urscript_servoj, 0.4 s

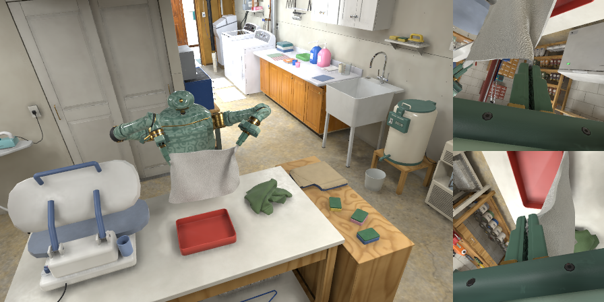R joints 128 33 -86 84 -115 103 -71, 583 -139 405, 48 20 -85, -87 0 -49, 3. L joints 126 55 -93 79 158 -80 174, 578 237 412, 36 -73 -58, 85 51 -12, 3. Torso joints 307. Base. Camera 1869 -99 1162, -84 17 -51, 25 97 -8
servoj([2.2341, 0.5683, -1.5049, 1.4578, -2.0116, 1.7892, -1.2385]) # right
rq_move(249) # right
servoj([2.2008, 0.9590, -1.6249, 1.3843, 2.7496, -1.3982, 3.0282]) # left
rq_move(249) # left
set_torso([0.307])
set_base([0.000, 0.000, 0.0000])

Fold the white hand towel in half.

servoj([2.2340, 0.5695, -1.5042, 1.4602, -2.0125, 1.7875, -1.2381]) # right
rq_move(255) # right
servoj([2.2012, 0.9590, -1.6255, 1.3838, 2.7512, -1.3988, 3.0300]) # left
rq_move(255) # left
set_base([0.000, 0.000, 0.0005])
